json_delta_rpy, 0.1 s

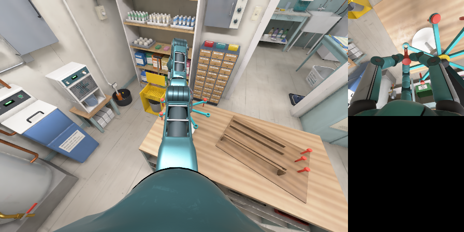R 741 36 1110, 0 0 -100, -96 -30 0, 14, tips 0 -15 151, 15 9 152, -13 7 152. Base. Head 3 52. Camera 105 4 1561, 62 4 -79, 6 -100 0

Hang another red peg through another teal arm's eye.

{"arm": {"position": {"x": 0.3, "y": 0.2, "z": -4.8}, "rotation": {"roll": 0.0, "pitch": 0.5, "yaw": 0.0}, "grip": 0.11}}
